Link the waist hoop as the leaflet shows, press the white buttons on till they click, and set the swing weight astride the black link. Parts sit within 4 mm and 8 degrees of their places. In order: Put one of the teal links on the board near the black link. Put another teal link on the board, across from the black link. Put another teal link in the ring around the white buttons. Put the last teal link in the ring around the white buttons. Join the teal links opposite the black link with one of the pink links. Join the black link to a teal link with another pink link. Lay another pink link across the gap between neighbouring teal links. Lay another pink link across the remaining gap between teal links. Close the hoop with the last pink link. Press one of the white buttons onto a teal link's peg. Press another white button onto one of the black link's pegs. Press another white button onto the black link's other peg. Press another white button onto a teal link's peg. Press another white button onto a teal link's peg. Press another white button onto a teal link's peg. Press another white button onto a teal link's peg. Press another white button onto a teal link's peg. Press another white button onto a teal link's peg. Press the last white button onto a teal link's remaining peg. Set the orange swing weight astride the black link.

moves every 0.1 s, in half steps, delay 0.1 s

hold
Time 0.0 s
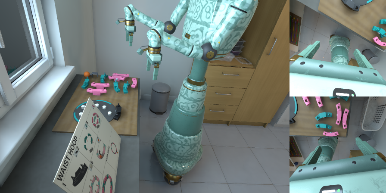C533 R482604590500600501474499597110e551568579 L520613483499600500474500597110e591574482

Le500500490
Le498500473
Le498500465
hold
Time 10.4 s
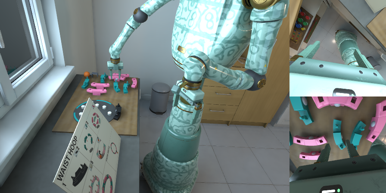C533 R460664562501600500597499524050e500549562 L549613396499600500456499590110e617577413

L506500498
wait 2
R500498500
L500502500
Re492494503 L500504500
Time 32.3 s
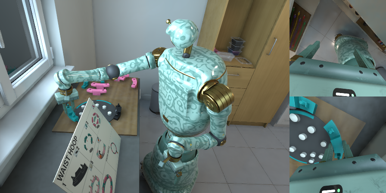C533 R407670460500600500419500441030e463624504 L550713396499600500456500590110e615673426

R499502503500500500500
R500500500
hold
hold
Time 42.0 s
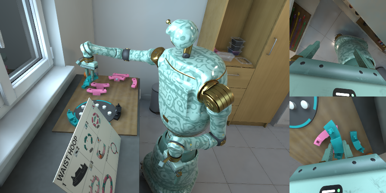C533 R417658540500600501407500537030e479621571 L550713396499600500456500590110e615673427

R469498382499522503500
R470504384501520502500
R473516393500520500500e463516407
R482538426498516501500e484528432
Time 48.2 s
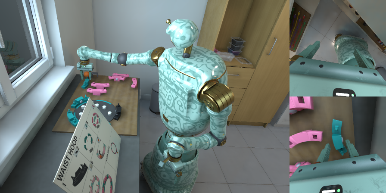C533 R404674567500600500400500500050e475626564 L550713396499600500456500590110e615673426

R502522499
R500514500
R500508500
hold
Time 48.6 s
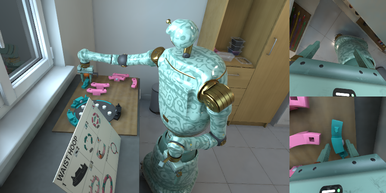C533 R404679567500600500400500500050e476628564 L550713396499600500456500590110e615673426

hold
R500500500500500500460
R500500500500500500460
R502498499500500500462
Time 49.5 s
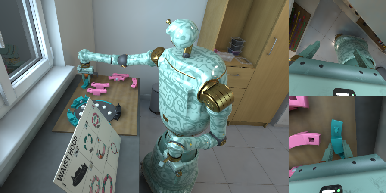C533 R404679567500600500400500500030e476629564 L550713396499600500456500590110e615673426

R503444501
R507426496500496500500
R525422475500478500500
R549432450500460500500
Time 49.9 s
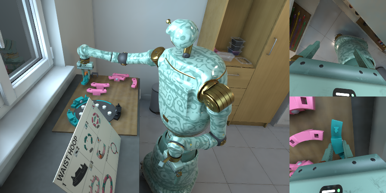C533 R404669566499600500400499499030e476625566 L550713396499600500456500590110e615673426

R569460429499446498500
R583486414499440496500
R586498410499438496500e533500531
R586498410497438497500
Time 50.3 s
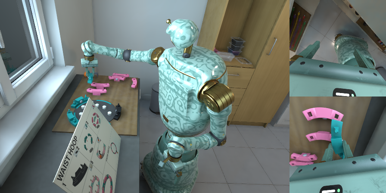C533 R418659552499600501407499463030e484622576 L550713396499600500456500590110e615673426

R586500409497436499500
R586500409499436498500
R586502409499438498500e497514492
R581508414499440498500e493526485
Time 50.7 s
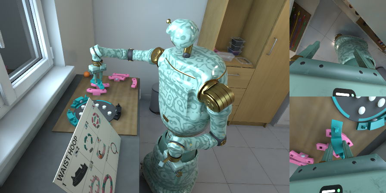C533 R436660532499600501434500425030e488622579 L550713396499600500456500590110e615673426

R561530436499450498500
R536548461499464498500
R517544482497480499500
R507528496498492501500
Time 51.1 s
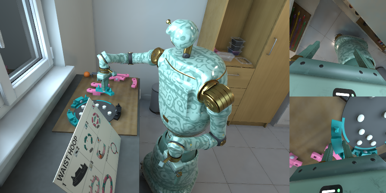C533 R448666518500600501466501406030e487630576 L550713396499600500456500590110e615673427

R502516499500498500500
R502508499
R500504500
hold
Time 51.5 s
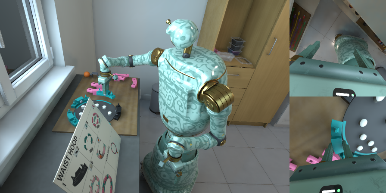C533 R449670518500600500469500405030e489633575 L550713396499600500456500590110e615673427

hold
hold
R502498499
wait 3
R500504500
R502512499
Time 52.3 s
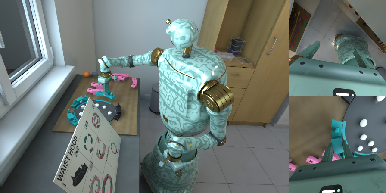C533 R449671518500600500469500405030e489634575 L550713396499600500456500590110e615673426

R502522499
R502528499501498502500
R502528499e514528491
R502524499500500500500e511526490
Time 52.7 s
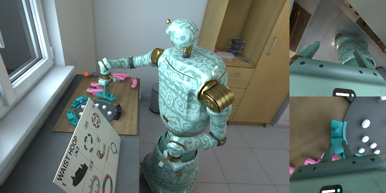C533 R449675518500600500470500405030e491637574 L550713396499600500456500590110e615673426

R500518500
R500512500
R499506498
R499504498
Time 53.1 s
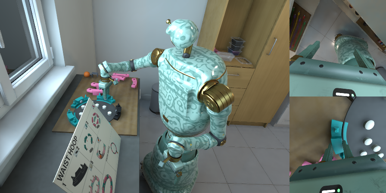C533 R449680517500600500470500405030e492641573 L550713396499600500456500590110e615673426

hold
hold
R500502500501500502511
hold
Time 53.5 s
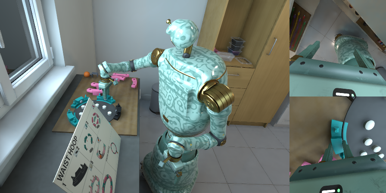C533 R449680517500600500470500405030e492641573 L551713396499600500456500590110e615673426

hold
hold
R502500499
hold
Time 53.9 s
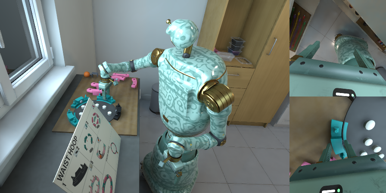C533 R449680517500600501470500405041e492642572 L550713396499600500456500590110e615673426

hold
hold
R500484500
R501466502500500500509
R496444512500496500500
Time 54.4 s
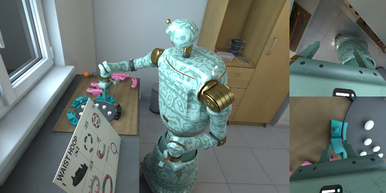C533 R449678517499600501470500405041e492641573 L550713396499600500456500590110e615673426

R487432532500492500500
R471452566499484498500e509464528
R457478599499476498500e530492528
R452496615500474500500e535508522
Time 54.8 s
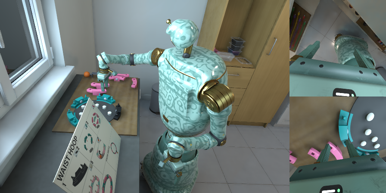C533 R445667527500600500479500402050e491631578 L551713396499600500456500590110e615673426

R450500617500474500500e528506516
R457504600500478500500e516500511
R466506581503482501500e509506501
R478512554503488501500
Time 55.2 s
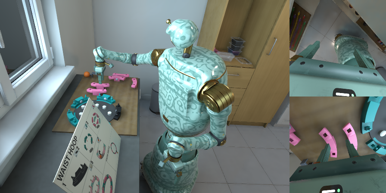C533 R435667550500600499496499400050e497632582 L551713396499600500456500590110e615673426

R489514529503494501500
R496512514
R499508504
R501504502
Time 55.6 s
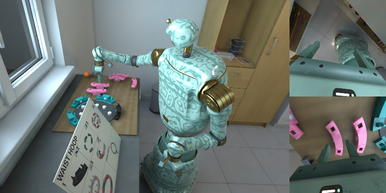C533 R432669556500600500501500400050e497635580 L550713396499600500456500590110e615673426

hold
R500500500500498500500
hold
hold
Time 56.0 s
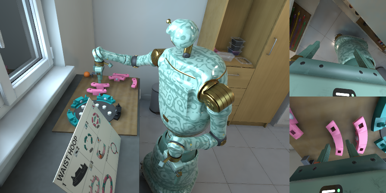C533 R432670556500600500502500400050e498635580 L550713396499600500456500590110e615673426

hold
R499506498
R497514497
R497528497
R497536499500498500500
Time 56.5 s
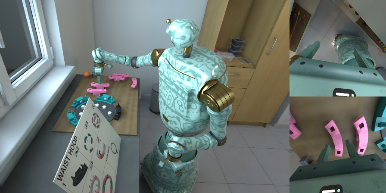C533 R432672556500600500502500400050e497637579 L550713396499600500456500590110e615673426

R500532500
R500520500
R502514499
R500508500
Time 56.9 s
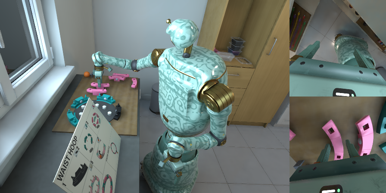C533 R431678555500600500503500400050e498642576 L550713396499600500456500590110e615673426

hold
hold
R502500499500500500460
R502500499500500500460
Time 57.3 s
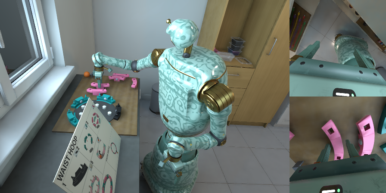C533 R431679555500600500503500400050e499643576 L550713396499600500456500590110e615673426

R500498500500500500460
R500498500
hold
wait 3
R502486499
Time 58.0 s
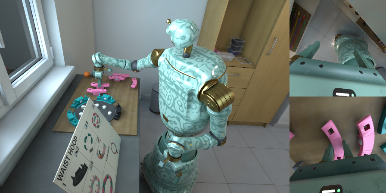C533 R431679555500600500503500400030e499643576 L550713396499600500456500590110e615673426

R500470500e493482511
R500444500e488460521
R497422492500504500500e480434528
R486420465500522500500e461422517
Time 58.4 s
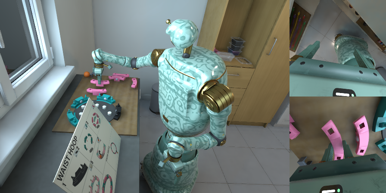C533 R431671555500600500502500400030e497638578 L550713396499600500456500590110e615673426

R472428434500542500500e443428493
R460458410497558499500e432464461
R455484395498564501500e429496437
R452496385498566501500e430508422
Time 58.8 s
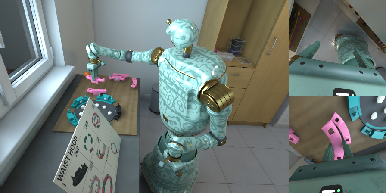C533 R425659540501600500468501405030e486625577 L551713396499600500456500590110e615673426

R451496383499566503500e433506413
R453496383501568502500e438502407
R454498385501566502500e443498403
R453498383499566503500e448494395
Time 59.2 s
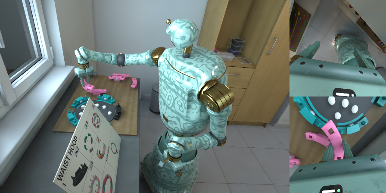C533 R415659516501600501426501432030e471626559 L551713396499600500456500590110e615673426

R454496385499566503500
R454498385499568503500
R455504390501564502500
R467522412501552502500
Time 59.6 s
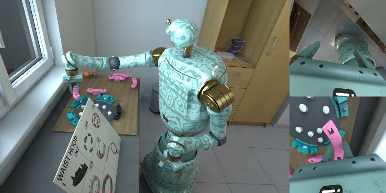C533 R404660492501600500403501476030e462623535 L550713396499600500456500590110e615673426

R479538442499538503500
R488538470499522503500
R496530489
R501518497501502502500
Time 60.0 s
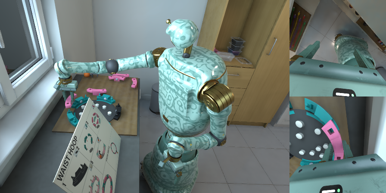C533 R400667481500600500400500500030e460622519 L550713396499600500456500590110e615673426

R502508499
R502504499
hold
hold
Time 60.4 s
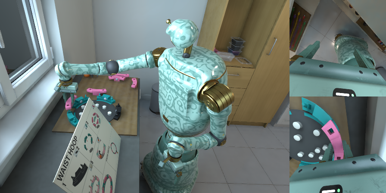C533 R400669481500600501400500500030e460623519 L550713396499600500456500590110e615673426

hold
R500498500
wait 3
R501504502
R499512504
R499520504500502500500
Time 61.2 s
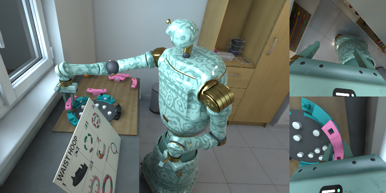C533 R400670481500600500400500500030e461623519 L550713396499600500456500590110e615673426

R499526504
R501530502
R500530500
R500526500
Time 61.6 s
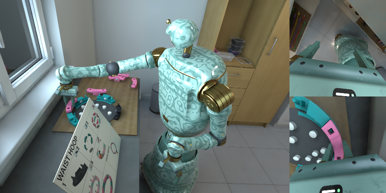C533 R399676482500600501400500501030e461626519 L550713396499600500456500590110e615673426

R501518502
R500512500500500500500
R500506500
R502502499
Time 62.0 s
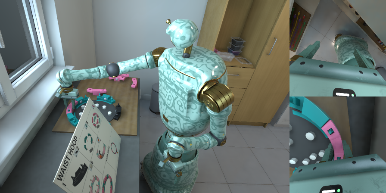C533 R399680482500600501400500501030e462627518 L550713396499600500456500590110e615673426

hold
hold
R502502499499500498511
hold
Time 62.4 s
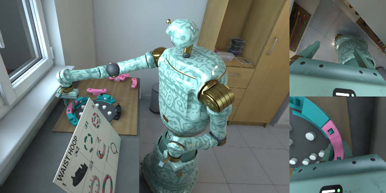C533 R399680482499600501400499501030e462627518 L550713396499600500456500590110e615673426

hold
R501498502
hold
hold
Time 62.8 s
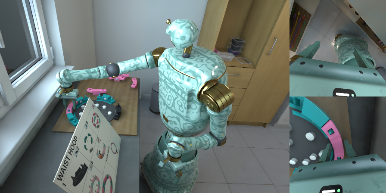C533 R399680482500600500400500501041e462627518 L550713396499600500456500590110e615673426

hold
R500486500
R501468502501500502494
R504444505501502502500
R509428514500508500500
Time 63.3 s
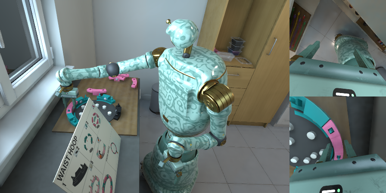C533 R399677482500600501400500501035e462626518 L550713396499600500456500590110e615673426

R526436546499518498500
R543458580499528498500
R555480602499536498500
R560494606501538497500
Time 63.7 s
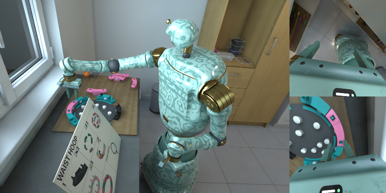C533 R404665491499600500401499513035e462625532 L550713396499600500456500590110e615673426

R563500608501540497500
R560500606499540498500
R560500606499540496500
R561502608499540496500
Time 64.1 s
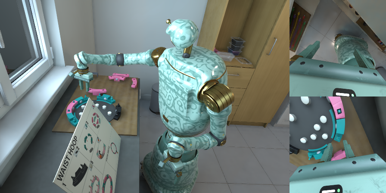C533 R417664514498600501409498541035e471624560 L550713396499600500456500590110e615673426

R561502608499540496500
R562500606499540498500
R563498608499540498500
R561498608499540498500
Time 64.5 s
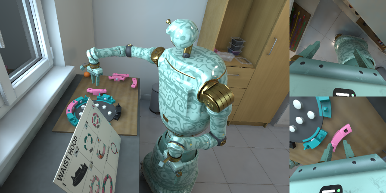C533 R430664537499600501425499566035e487613581 L550713396499600500456500590110e615673426

R560498606499540498500
R560500606499540498500
R558498605499540498500e572408514
R558498607499540498500e570428508
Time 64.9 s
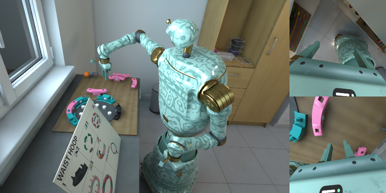C533 R443664560500600500448500585035e504587592 L551713396499600500456500590110e615673426

R560498605499540498500e565446506
R560498606500540500500e562456503
R557500603500538500500e555466501
R553502598502536499500e546478500
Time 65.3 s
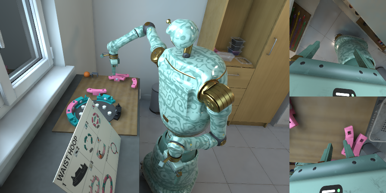C533 R456664583500600500476500597035e519574593 L550713396499600500456500590110e615673426

R546510582502528499500
R535520562500518500500
R520522535499510498500
R509520514
